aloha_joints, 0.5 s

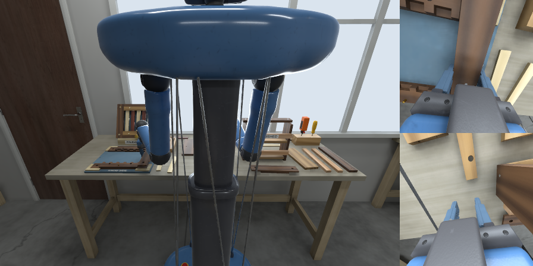R joints -10 4 108 0 -113 11, 446 -148 81, 0 0 -100, 0 -100 0, 40. L joints 31 1 104 4 -99 -31, 420 401 42, 13 0 -99, -1 -100 0, 56. Torso joints 750. Base. Camera -650 44 648, 92 0 -38, 0 -100 0
[0.541, 0.025, 1.822, 0.072, -1.735, -0.537, 0.59, -0.183, 0.075, 1.892, 0.002, -1.966, 0.184, 0.42, 0.750, 0.000, 0.000, 0.000]

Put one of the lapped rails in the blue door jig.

[0.539, 0.020, 1.802, 0.064, -1.718, -0.529, 0.49, -0.183, 0.074, 1.893, 0.002, -1.966, 0.184, 0.42, 0.751, 0.000, 0.000, 0.000]
